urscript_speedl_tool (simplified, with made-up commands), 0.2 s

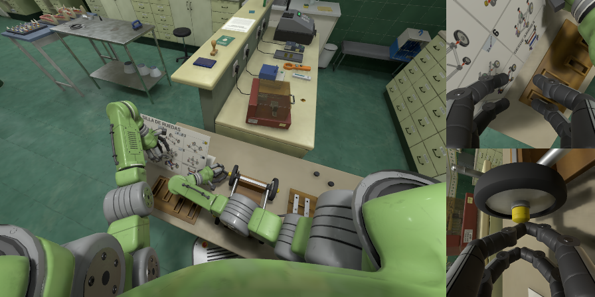R 8 726 341, 78 42 46, -20 87 -46, 0, tips 18 2 143, 18 10 147, -18 4 145, -18 -5 145. L -283 605 373, 26 96 -7, 14 -11 -98, 29, tips 18 22 146, 18 -23 147, -18 -22 146, -18 23 147. Base. Head -8 56. Camera 789, 0 83 56, 100 0 0

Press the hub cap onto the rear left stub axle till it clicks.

right: speedl(in_tool([-0.004, 0.000, 0.002, 0.03, -0.02, -0.02]), a=5)
right: rq_move(255)
right: set_thumb([0.000, 0.000, 0.000])
right: set_index([0.000, 0.000, 0.000])
right: set_middle([0.000, 0.000, 0.000])
right: set_ring([0.000, 0.000, 0.000])
left: speedl(in_tool([-0.005, -0.004, 0.001, 0.00, 0.00, 0.00]), a=5)
left: rq_move(196)
left: set_thumb([0.000, 0.000, 0.000])
left: set_index([0.000, 0.000, 0.000])
left: set_middle([0.000, 0.000, 0.000])
left: set_ring([0.000, 0.000, 0.000])
set_base([-0.001, -0.001, 0.00])
set_head([0.00, 0.00])
